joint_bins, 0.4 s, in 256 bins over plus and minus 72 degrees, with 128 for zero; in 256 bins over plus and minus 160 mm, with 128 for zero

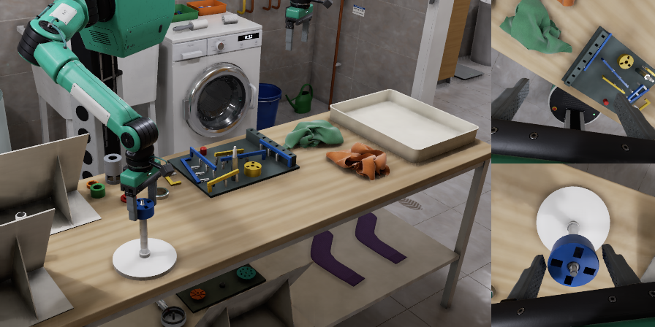R joints 95 62 -123 63 -74 65 -6, 615 -638 168, 1 0 -100, 6 -100 0, 74. L joints 98 31 -86 85 96 -98 55, 653 148 416, 0 0 -100, 0 -100 0, 110. Torso joints 761. Base. Camera 1459 -1650 1017, -42 77 -48, 87 50 4

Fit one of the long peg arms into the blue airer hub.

138 133 129 140 122 136 137 170 128 128 128 128 128 128 128 255 128 128 128 128
